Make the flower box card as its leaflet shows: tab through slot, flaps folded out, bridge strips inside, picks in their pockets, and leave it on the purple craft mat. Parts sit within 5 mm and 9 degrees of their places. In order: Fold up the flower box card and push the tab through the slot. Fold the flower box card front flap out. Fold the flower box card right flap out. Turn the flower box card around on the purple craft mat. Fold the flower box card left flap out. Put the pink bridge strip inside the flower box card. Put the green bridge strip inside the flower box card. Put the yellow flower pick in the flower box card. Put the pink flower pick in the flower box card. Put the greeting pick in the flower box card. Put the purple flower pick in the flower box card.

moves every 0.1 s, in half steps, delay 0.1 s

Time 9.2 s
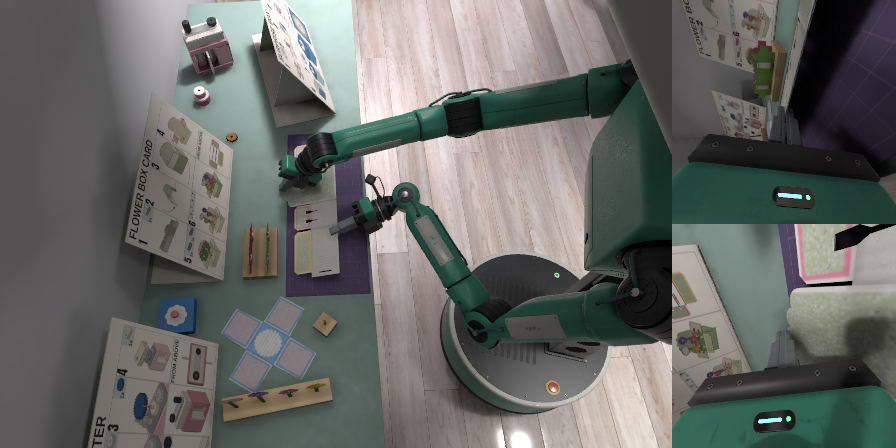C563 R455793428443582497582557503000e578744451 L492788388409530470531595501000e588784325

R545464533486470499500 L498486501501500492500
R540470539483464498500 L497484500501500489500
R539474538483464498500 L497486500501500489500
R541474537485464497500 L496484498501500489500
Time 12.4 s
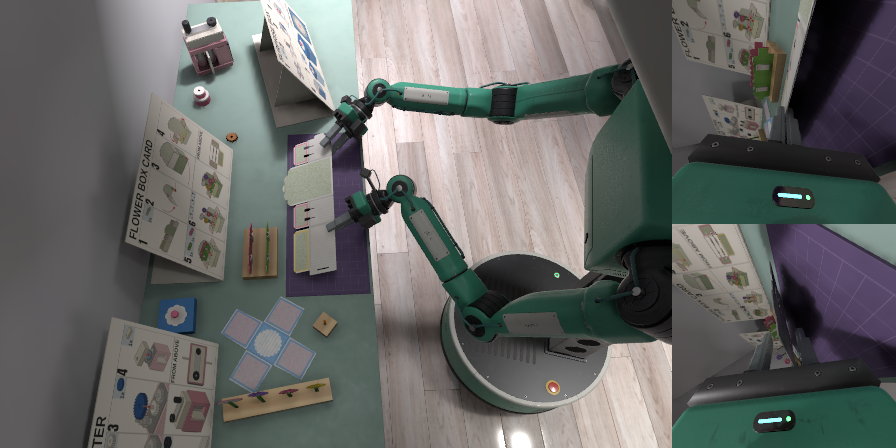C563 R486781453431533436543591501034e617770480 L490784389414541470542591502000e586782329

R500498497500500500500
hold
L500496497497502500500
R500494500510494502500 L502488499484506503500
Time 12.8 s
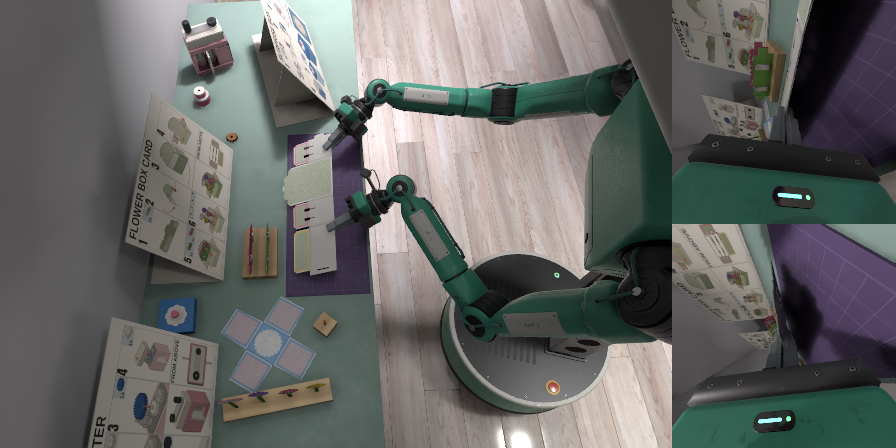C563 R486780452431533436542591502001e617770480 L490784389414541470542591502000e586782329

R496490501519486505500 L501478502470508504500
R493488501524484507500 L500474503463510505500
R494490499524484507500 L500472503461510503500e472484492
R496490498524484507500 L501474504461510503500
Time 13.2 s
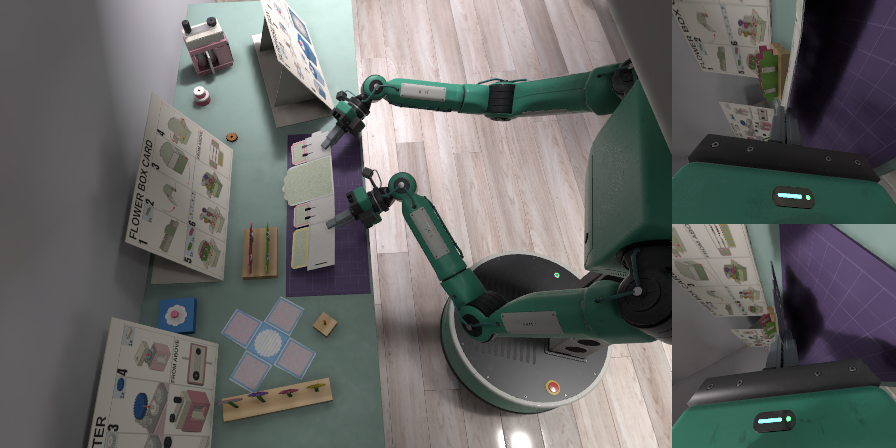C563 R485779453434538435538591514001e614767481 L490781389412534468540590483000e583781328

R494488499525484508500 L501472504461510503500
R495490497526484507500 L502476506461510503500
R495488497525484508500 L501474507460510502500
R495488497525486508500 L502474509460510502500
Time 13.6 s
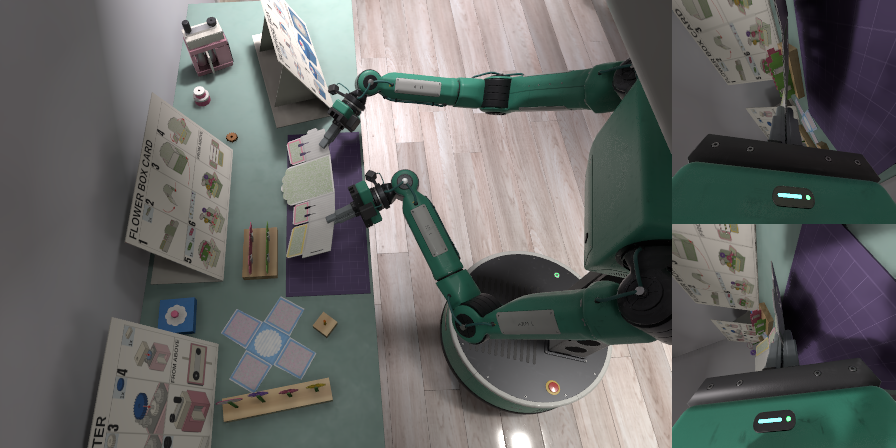C563 R484778453439546435530589534001e610762483 L490776391409523466537582456000e579778326

R496490495525486508500 L502476509462508501500e475484495
R496490495525486508500 L503476510462508501500
R496490495525486508500 L503476510462508501500
R496490495525486508500 L505478512460508499500
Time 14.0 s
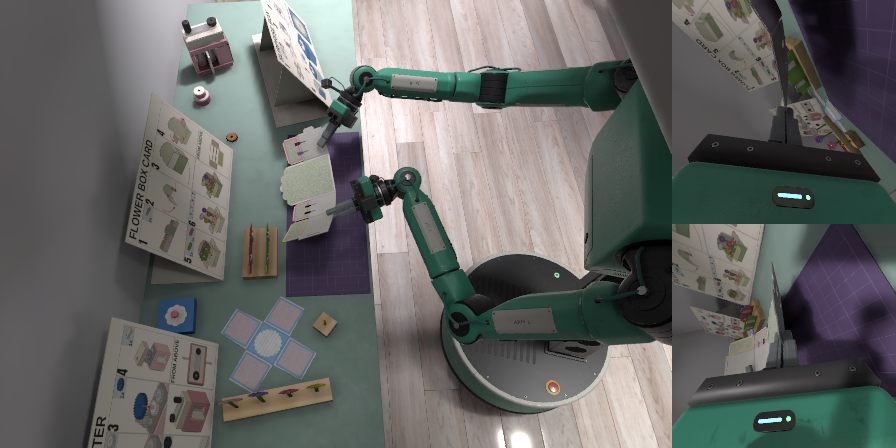C563 R483776452443553437521583552001e607758484 L490771393406512467533566432000e574775325

R496488493523486509500 L505478512460506499500
R496490493525486511500 L503478513460506499500
R498490491525488511500 L503480513460506499500
R499490493525488511500 L504480515460506499500e479480499
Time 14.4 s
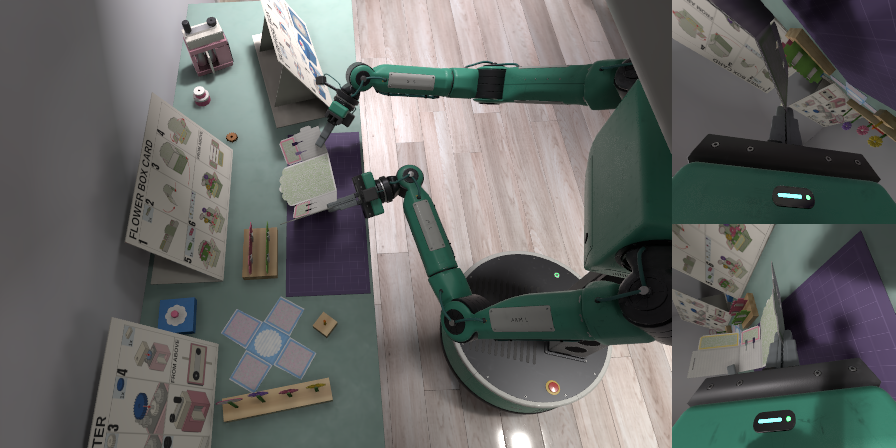C563 R482774451445560441509574567001e604755485 L490767396405504469530543415000e571773325

R499490493525488511500 L506482516462506498500e477480501
R499490493526488510500 L504480517461506496500
R499490493526488510500 L504484517461504496500
R499490493525488511500 L504484517461504496500
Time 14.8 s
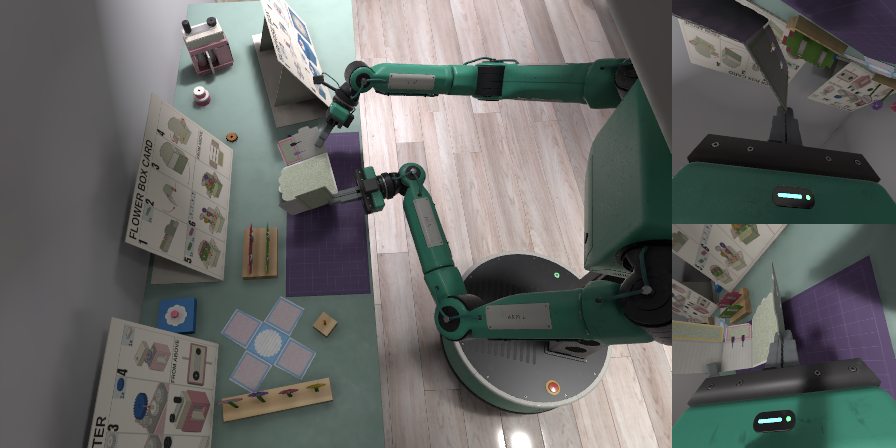C563 R481773450445566448497561579001e603752486 L491764400404497473526517405000e567769324

R501494492525488511500e493496495 L504484517461504496500
R500492490526488512500 L504486517459504497500
R500492490526490512500 L504488517459502495500
R501492492525490511500 L505488519459502495500
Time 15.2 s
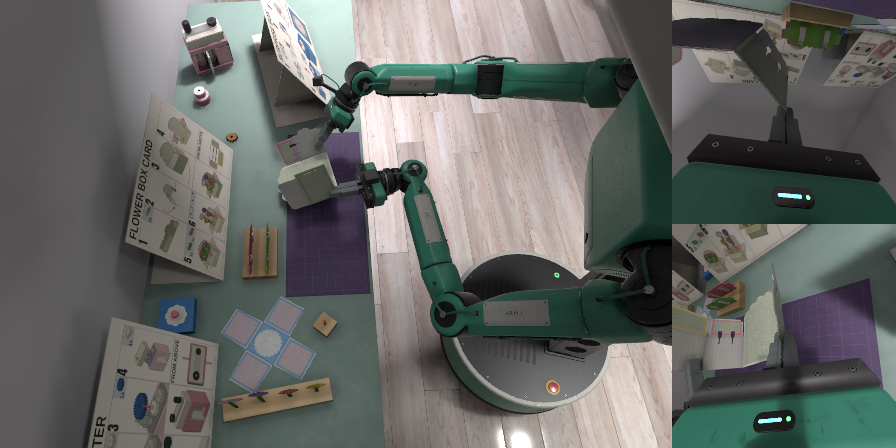C563 R481772449444569454487547587001e602751487 L491761403403494476524492403000e564766325

R501490492523490512500 L504488520459502495500e485480510
R502494490524490514500 L504490520461502496500e483478511
R502494490524490514500 L505492519462502495500e486480511
R502496490526490512500 L505492519461500493500e487484513
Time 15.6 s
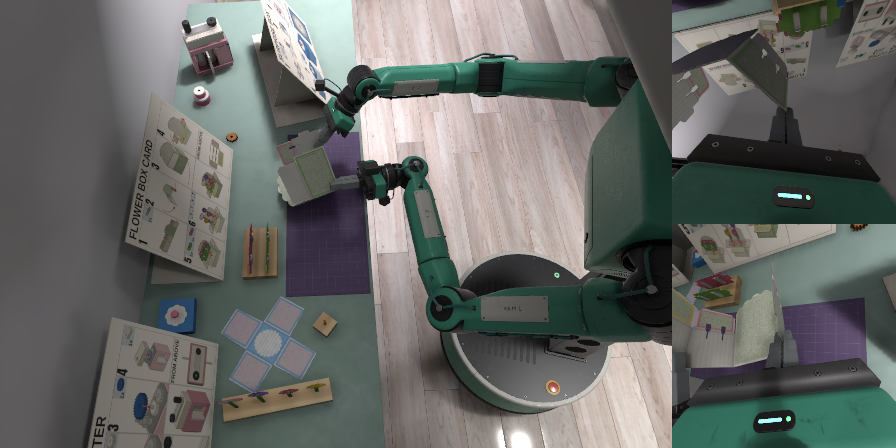C563 R480771447440571463475527593001e603750488 L492759408402491481521460411000e562763327

R502494490526490512500 L502492519460500492500e489484515
R501496489523492512500 L502496519460500492500e490484513
R502494490520492512500 L503496516461500493500e490482513
R502498493512494508500 L503498516461500493500
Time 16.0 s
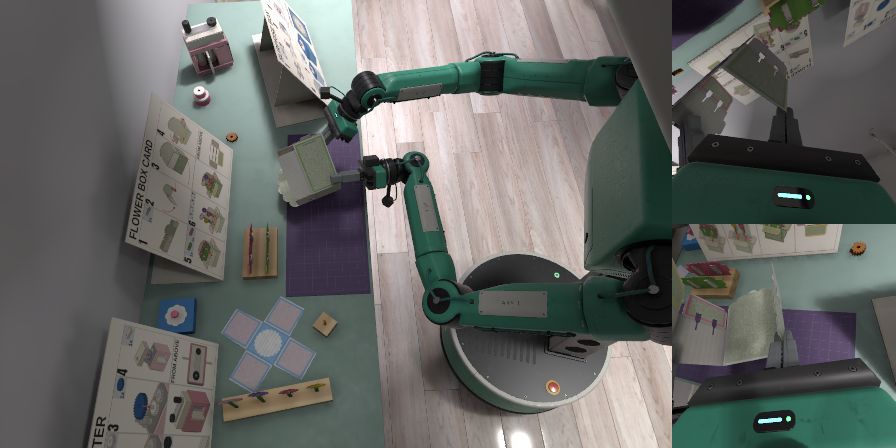C563 R481770446435570471467508594001e603750489 L492759413402491483518435427000e559759330

R501498494505494506500 L504498517461500491500
R499498496499494506500 L502498519461498491500
R499494496498496504500 L504500517461498491500
R500496497498496504500 L504502515461498491500
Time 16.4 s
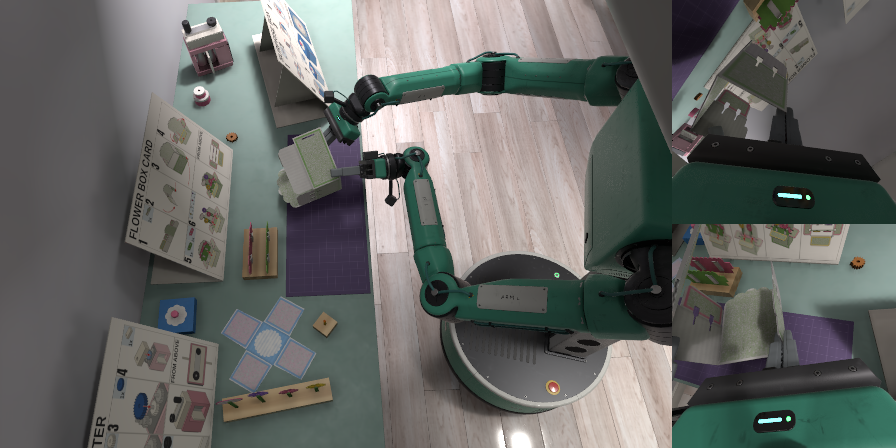C563 R481770445432567471462501592001e605750490 L492759416401493485514416448000e558756333

R501496494499494506500 L504502515461496491500
R501496494498492507500 L509502511461494493500
R499496496499492508500 L511502507464492494500e496484524
R500498497499496506500 L510500502477494498500
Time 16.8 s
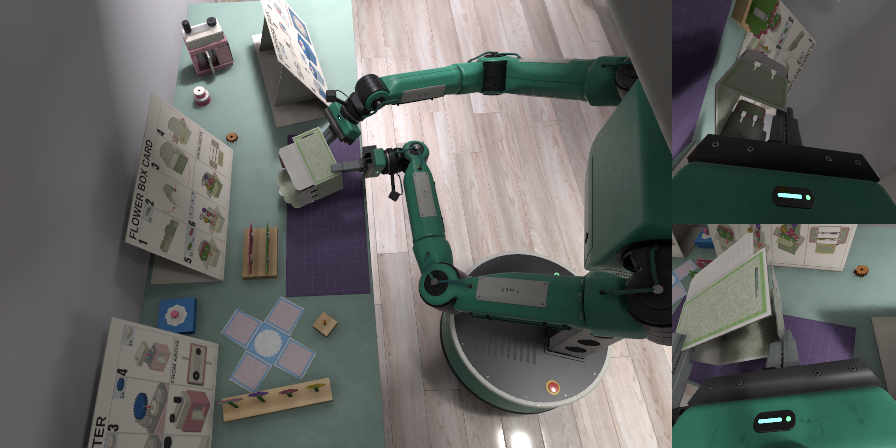C563 R480769444430564467457501590001e606751491 L493760420402495483509404474000e557754337

hold
hold
L502498496
L503498497497500500500
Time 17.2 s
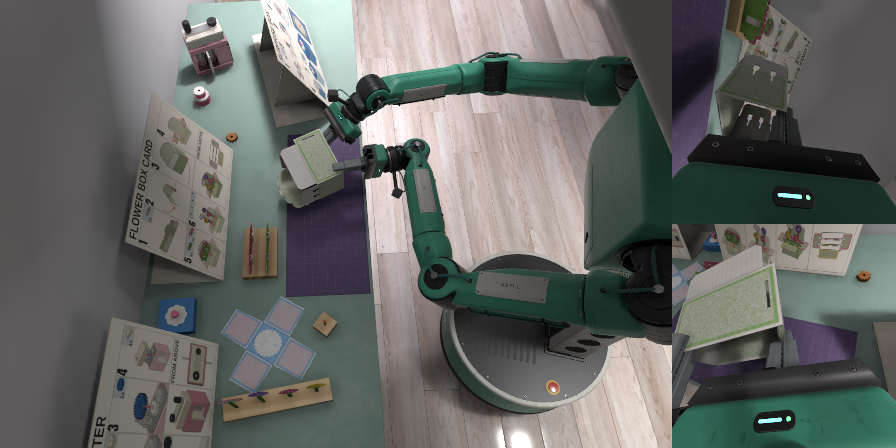C563 R480769444429561464455500589001e607752491 L494760420402495481508402484000e557752339

L502492499492500496500
L501488502486500493500
L501490502484500493500
L502496499486500493500
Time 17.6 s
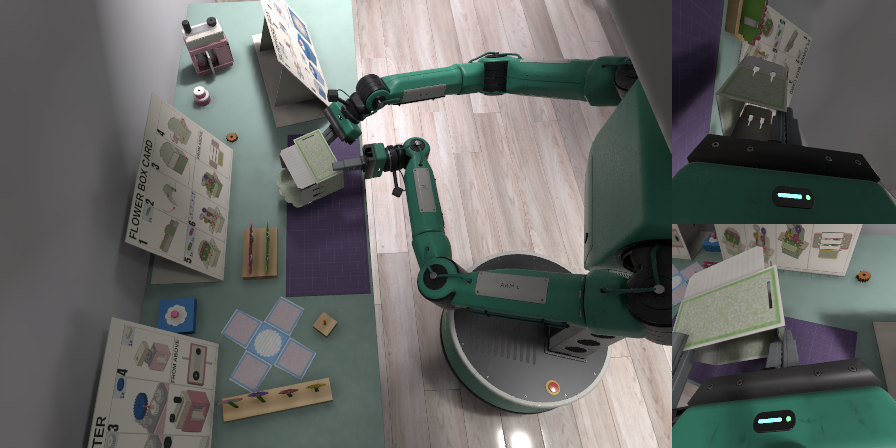C563 R480769444429561465455500589001e607751491 L494759420402497481505401489000e556751338

L505498496492500496500
L505498493494500499500
L505498493
L505498493496500498500
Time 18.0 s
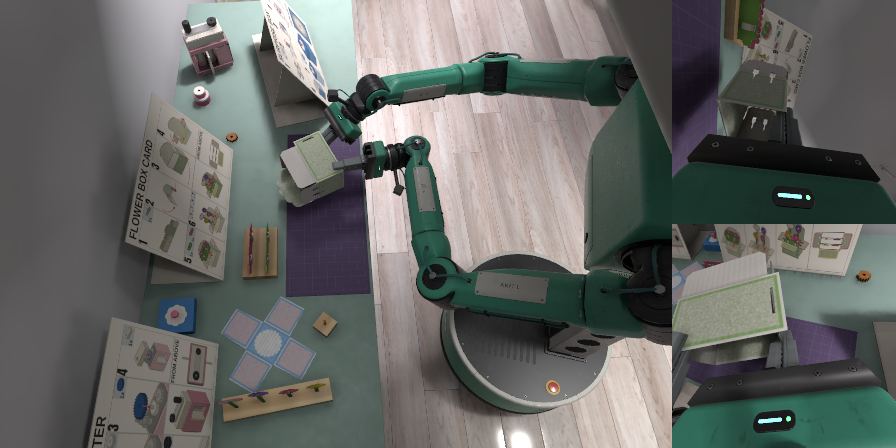C563 R480769444430562465455500589001e607751491 L494759420402499481502400496000e556751338

L503498497492500496500
L502500499491500495500
L502500499493500498500
hold
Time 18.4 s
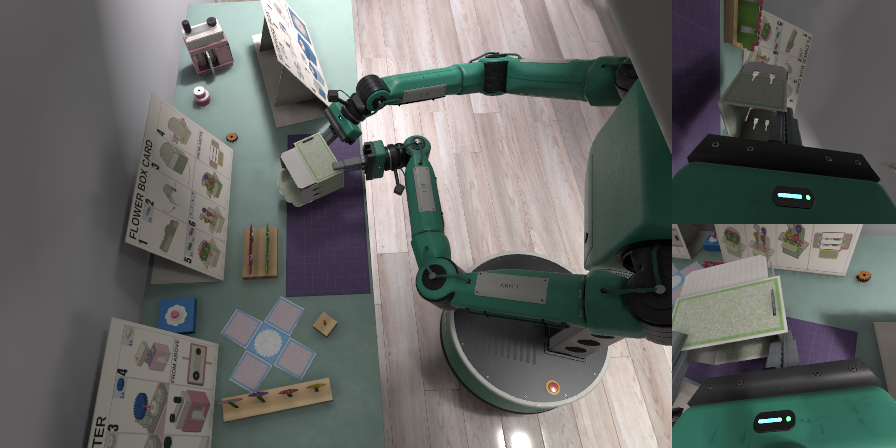C563 R480769444429561465455500589001e607752491 L494759420402501481499400501000e555750338

L503498497
hold
L503498497499500498527
hold
hold
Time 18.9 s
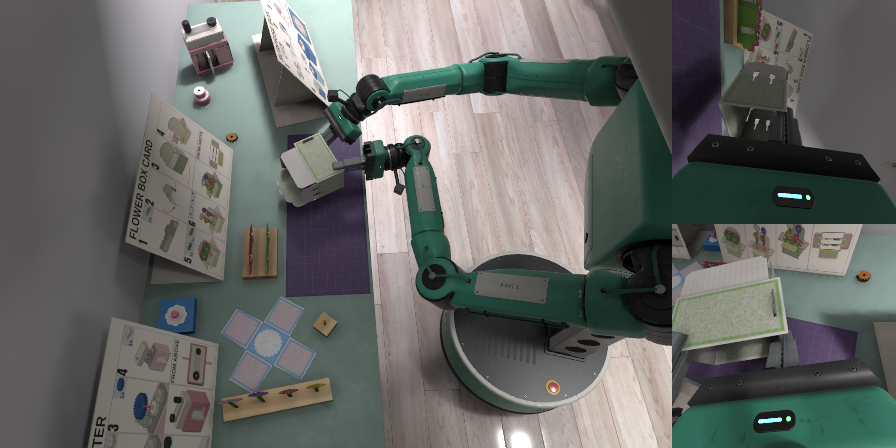C563 R480769444429561465455500589001e607752491 L494759420402501481499400502000e555750338

hold
L506498498
L528498503
R500498497498498501500 L550498508
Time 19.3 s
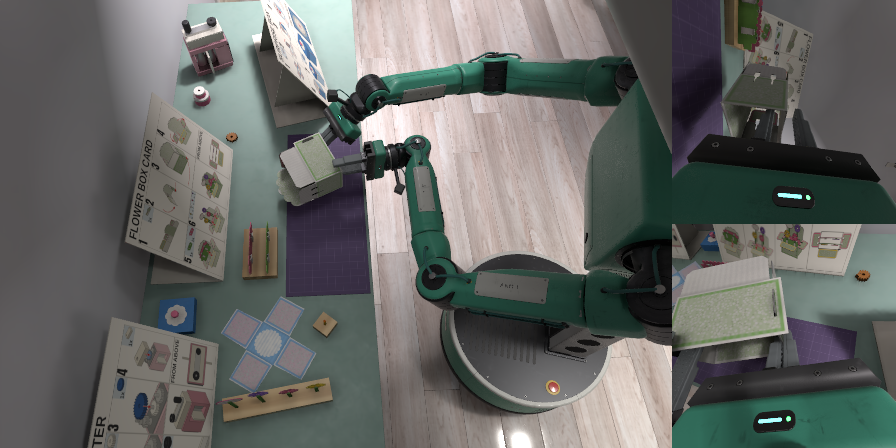C563 R480769444430562465456500590001e607751491 L494759420402501481498400502027e555750338

R499498496497492503500 L559504503497510500500
R497498497495484504500 L559512496494522499500e494512458
R495498494495478507500 L551520489492532499500
R494498492494476508500 L542520491490536500500
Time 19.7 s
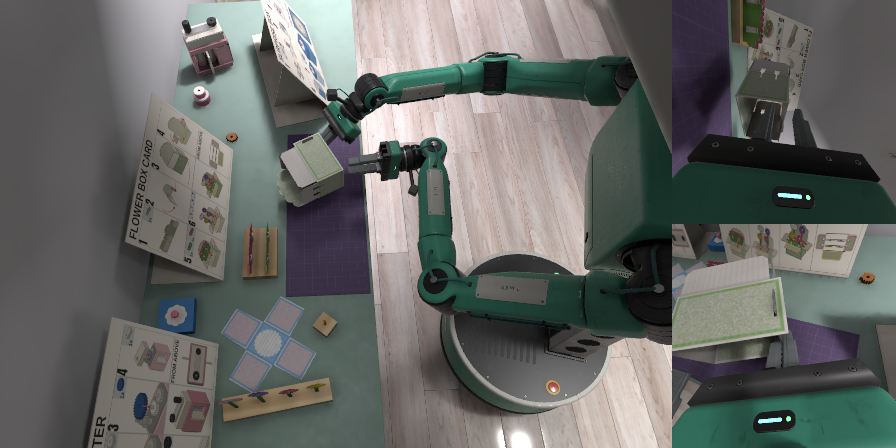C563 R480769444431560460451501587001e606751491 L505761421401501489498400504027e556753334

R495500494491476508500 L533520496490538500500
R495500494491474508500 L528516500490538500500
R496500493492474506500 L521514503490538500500
R496498493492474506500 L514512504490538500521e479476443
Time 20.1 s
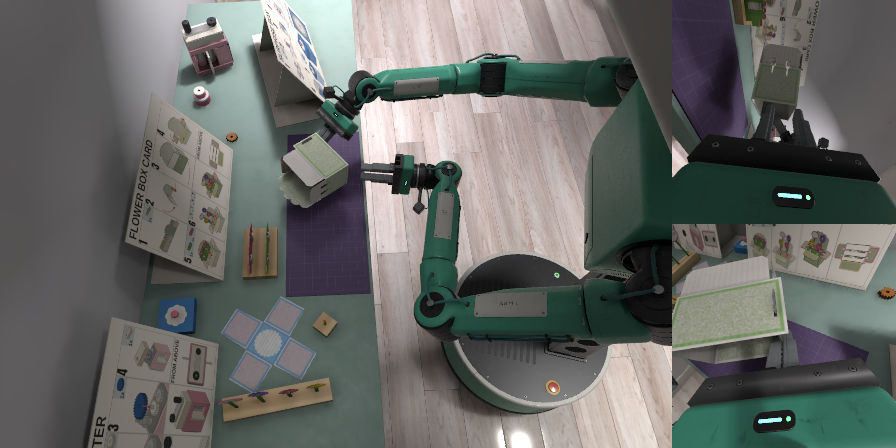C563 R478770443436554445436502577001e605751489 L513765420401502515500401512027e553754320

R498498494492476506500 L505510503492536499500e477472447
R496498493494478508500 L500508503492534499540e479472450
R498498494495480507500 L494506502493530501526e482470453
R499496493494482505500 L490502500493530501530
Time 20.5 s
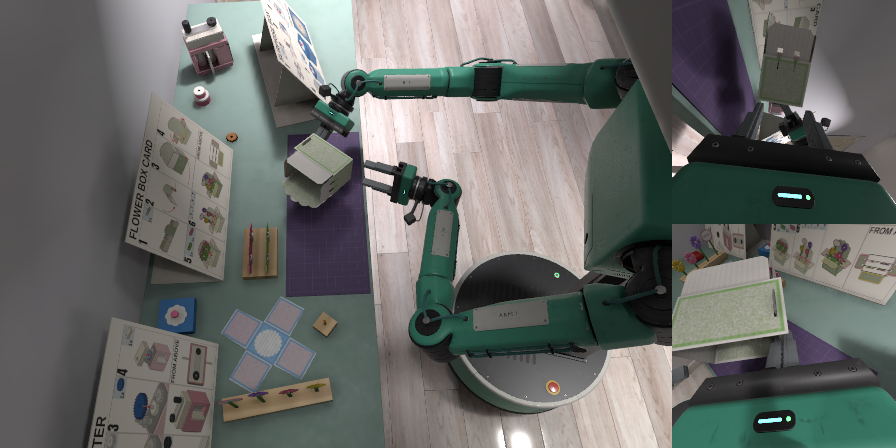C563 R477770442444547432423503564001e601752485 L514768422408504540504402518069e549749309

R501496494494482505500 L486498499493530501500
R499498493494480505500 L483498496492530499513
R499498493494478505500 L475494495492532499500
R499496493494478505500 L471492493492534499500
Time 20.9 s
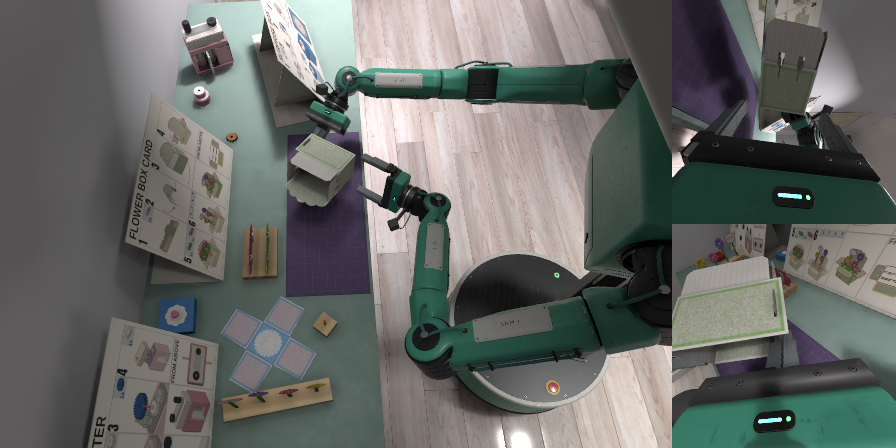C563 R476770441453542423415502553001e596750480 L511768422419506558508403522108e545742300

R502496496 L480494491494522499500
hold
R506498501500500500500 L503496500498502501500
L504496502
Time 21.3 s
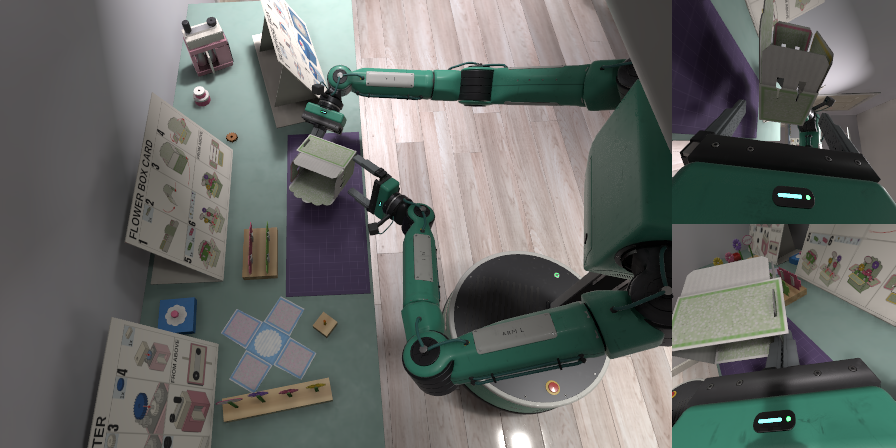C563 R476769440460539417410501544001e592747477 L507768420429509570511404524108e543736293

hold
hold
hold
L490498510500500497494
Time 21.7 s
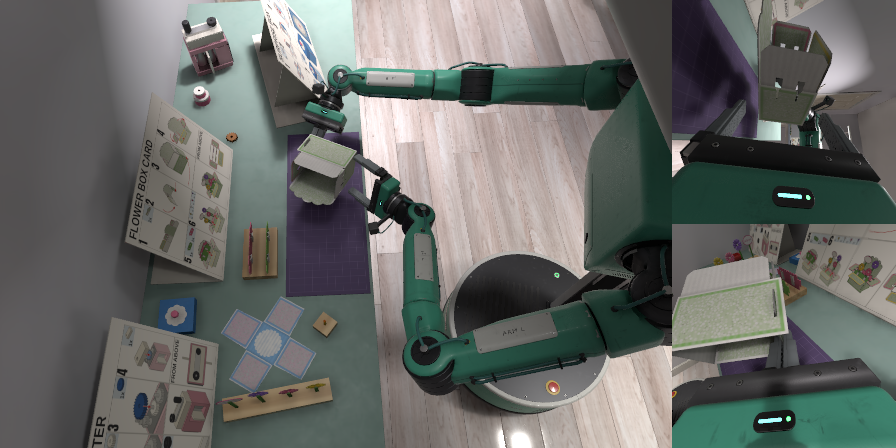C563 R476769441460539417410501544001e592747477 L507768421429509570512404524108e543735293

L478500523499502496488e492490528
R502498499 L471500531499502496500e491488533
L474502529499502496500e493492529
L487500516
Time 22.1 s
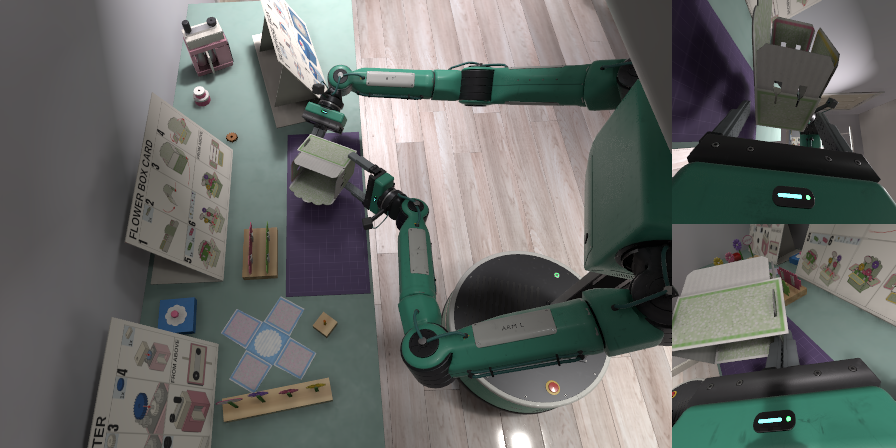C563 R476769441460539417410501544001e592747477 L504768424430511571510404525096e542734297

hold
L502498499
L502498499500500500480
hold
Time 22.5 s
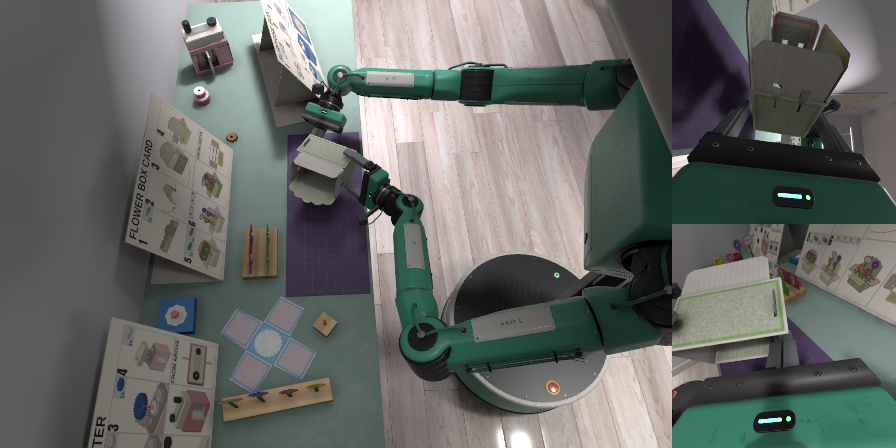C563 R476769441460539417410501544001e592747477 L501768427431512571509404525096e542733299

hold
hold
R503498497501498502525
L502498499500500500495
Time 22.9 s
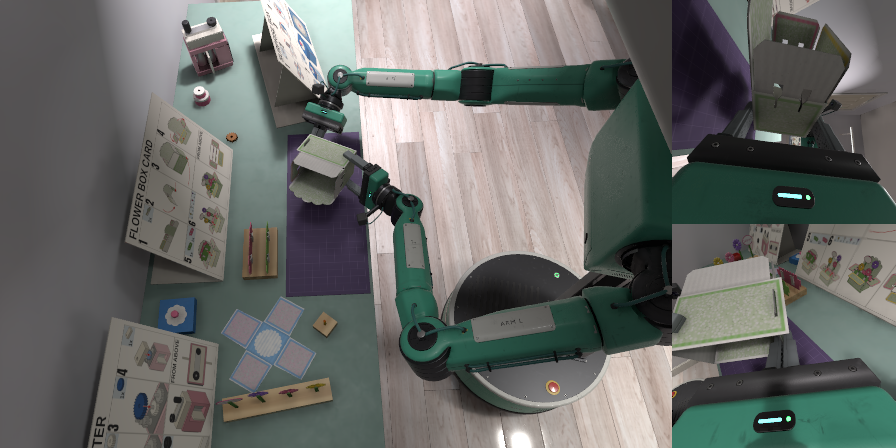C563 R476769441460539417410501544001e592747477 L501768427431512571509404525081e542733299

R502498499500500500500
hold
R504494502
R514486520
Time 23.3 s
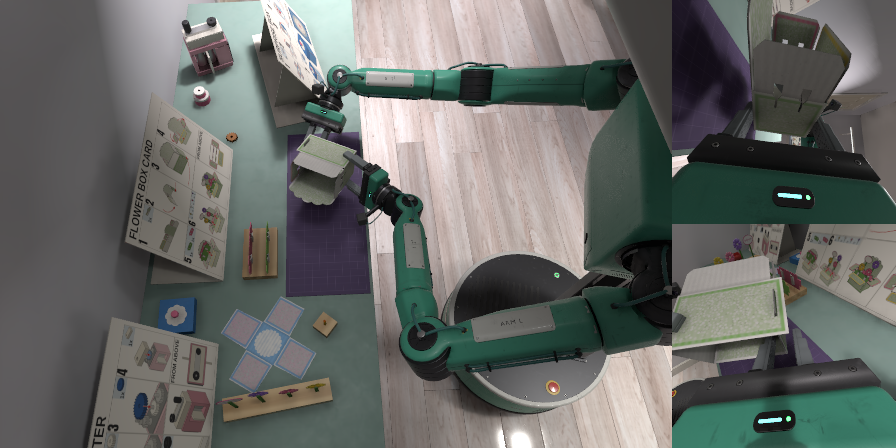C563 R476770441460539417410501544026e591747477 L501769427431512571508404525081e542733299

R523478541 L503496497
R534468563
R537460570502500499491 L502498496498500501500
R529448554513500494500 L502502477489504509500
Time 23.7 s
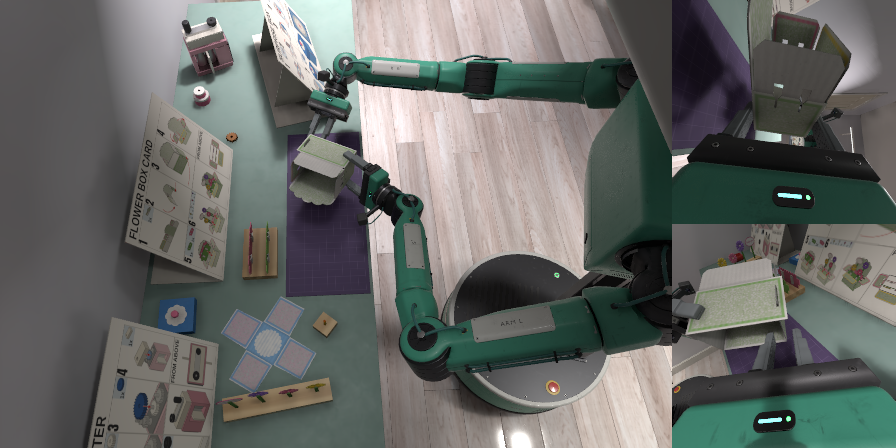C563 R481765450460539417410501544026e595747482 L501768427431512571508404525081e542733299

R513436525525498490491 L501506457478508518500
R507430505531498487500 L501508442472510523500
R506432498533500486492 L500510440472510523500e494460458
R509440485531500485500 L501510445472510523500
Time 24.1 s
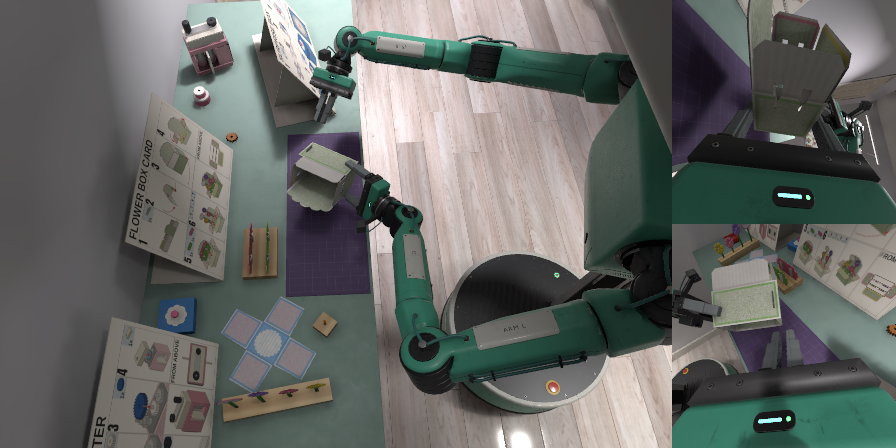C563 R484753456464555425410500544000e596738491 L501770418433515573522410539081e541729293

R509446467530498486500 L502508446472508523500
R510466437525498490500 L501512445471508521500
R511482416521500491500 L500510443471510521500
R512496405515500493500e475500469 L500510443472510523500
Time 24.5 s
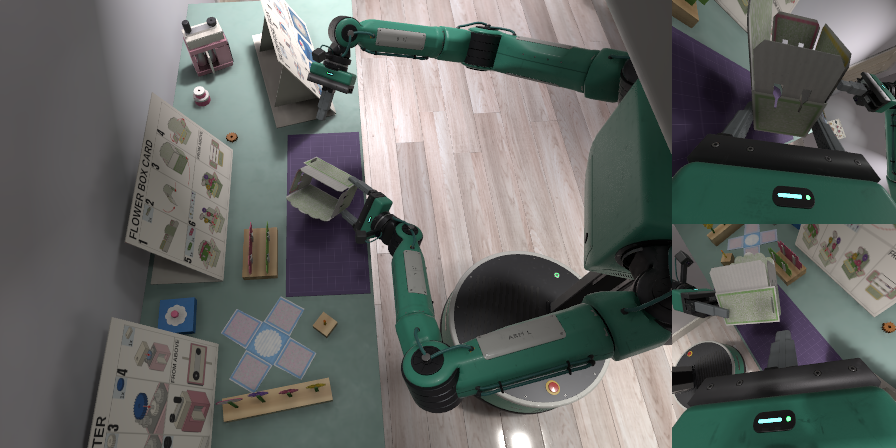C563 R485744447470572437410500543000e592728492 L501773407435519574538425553081e540721284

R511498403513500494500 L501510445472510523500
R512504402512500495500 L501510445472508523500e501462473
R511502403512500495500 L502508446471510521500
R512504405512498495500 L502510446469510523500
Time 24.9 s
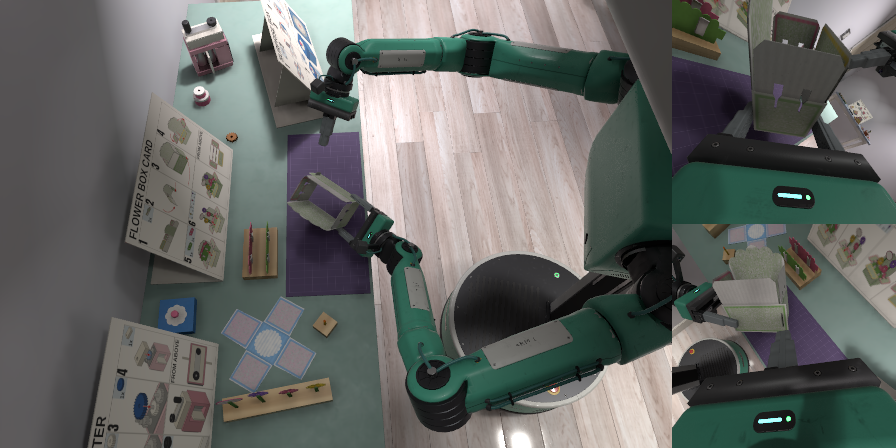C563 R487744427473579445410500544000e587728486 L501775395437523574554444563081e541714276

R512502405512498495500 L501510445472510523500
R511502406511500494500 L500512443472508523500
R512502405511500494500 L500514443472508523500e512482467
R512502405512500495500 L501520442471508521500e516496463
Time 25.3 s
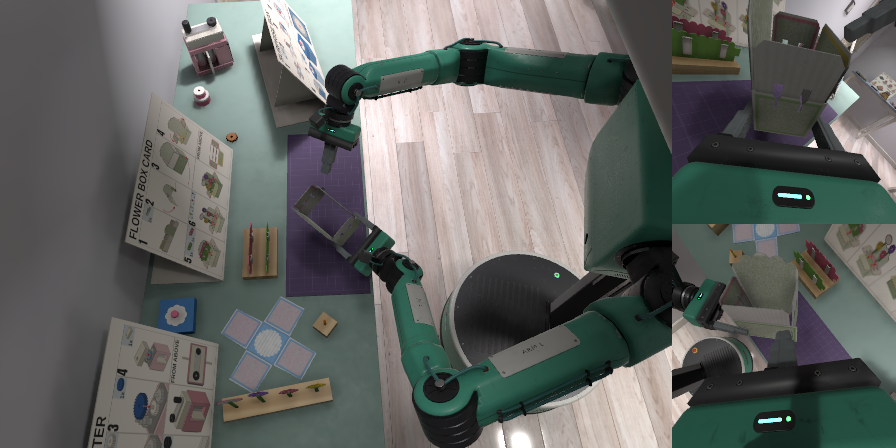C563 R489745410477584451410500543000e581726477 L501777385438528573564465568081e542707270

R511502406512500495500 L501526442472508520500e521512459
R511504406512500495500 L500530446477508519500e524522457
R511510413510500497500 L500530453481508515500e520522468
R509524433507500496500 L501530457485506513500e520522471
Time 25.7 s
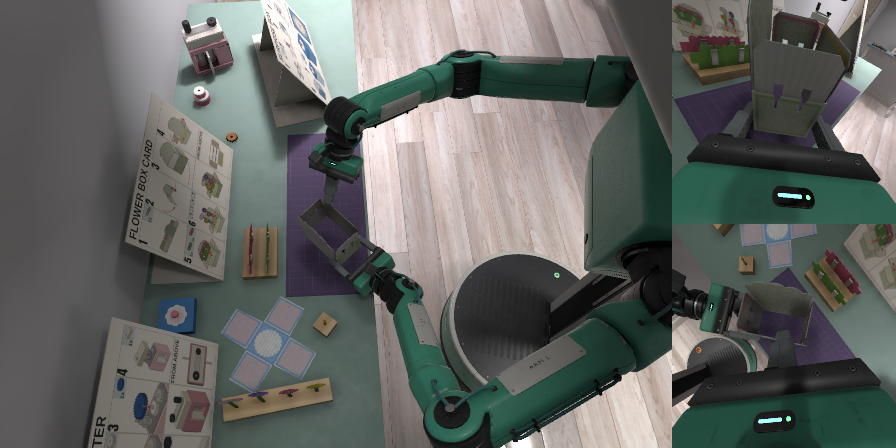C563 R491747387480589459410500543000e574724465 L500784372438532571573490568081e547708261

R508542457506500498500 L502528465486504511500e520526473
R505556481 L501524479
R503554495 L502518493
R503536503 L501508502
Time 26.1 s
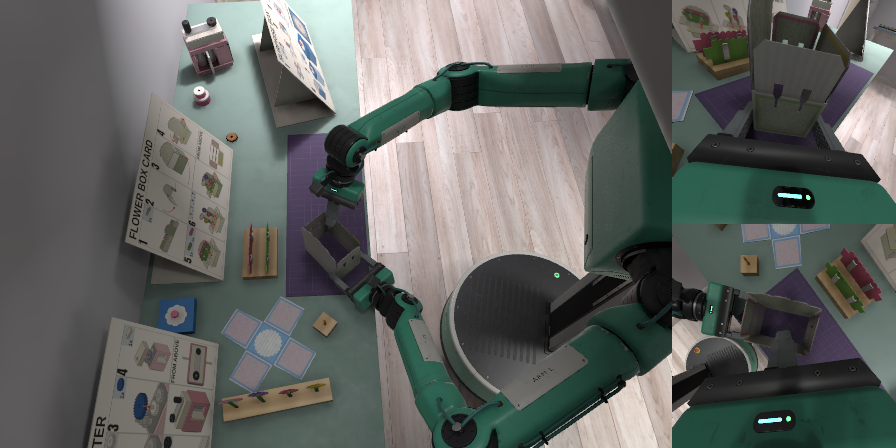C563 R491756379482591462410500543000e572725457 L500789366438534571575499566081e551712255

hold
hold
hold
R503496500
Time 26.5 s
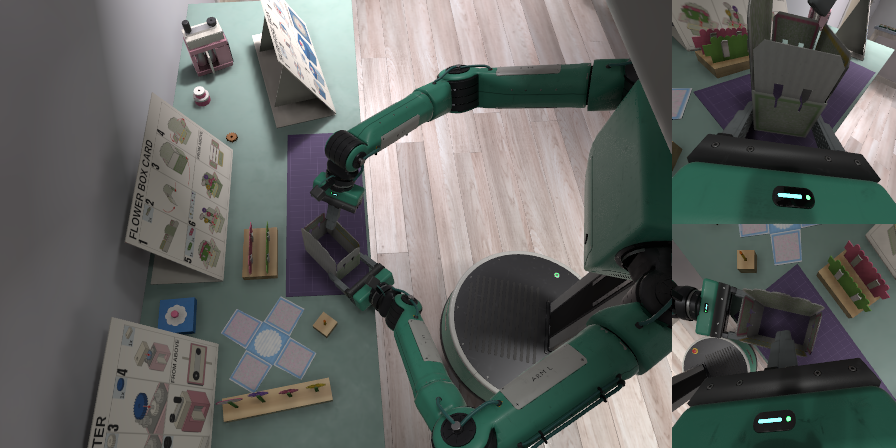C563 R491760379482591462410500543000e573728457 L500790366438534571575499566081e551713255

hold
R503496503 L504498505
hold
L503498503
R504498502
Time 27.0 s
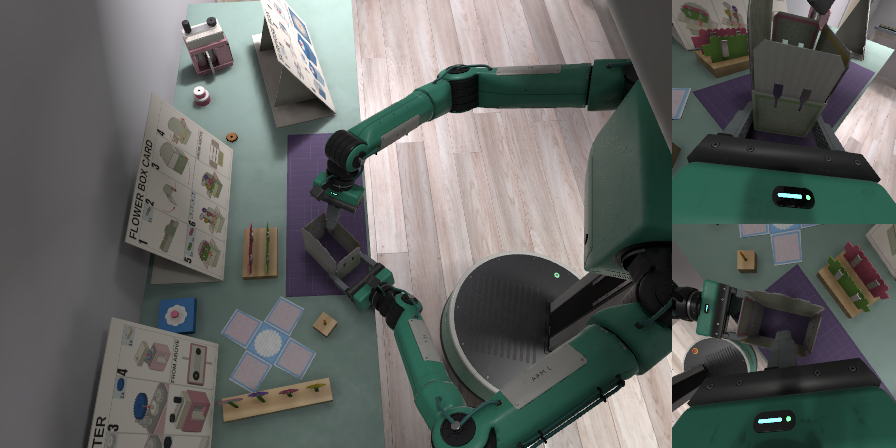C563 R491759379482591462410500543000e573728457 L500790366438534571575499566081e551713256

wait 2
L503500500
L501502502
L501504502
L503504503
